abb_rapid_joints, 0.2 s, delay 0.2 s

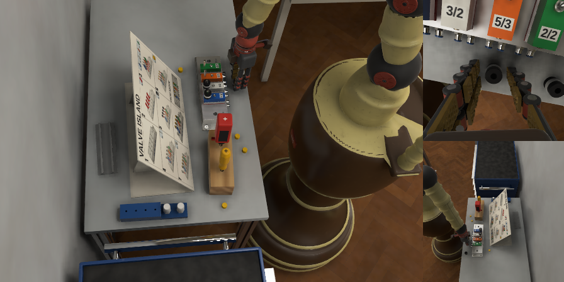R joints 39 14 49 105 2 12 -56, 348 -250 30, 1 0 -100, 26 -97 0, 38. Torso joints 313. Base. Camera 616 617 1280, -11 -45 -89, -99 10 7
MoveAbsJ [38.6,14.3,49.1,104.7,2.2,11.6,-55.6], vmax, fine, tool0;
g_MoveTo 38.2;
Set_torso [313.4];
Set_base [0.0,0.0,0.0];

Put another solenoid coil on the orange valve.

MoveAbsJ [38.6,14.4,49.0,104.6,2.2,11.8,-55.6], vmax, fine, tool0;
g_MoveTo 20.2;
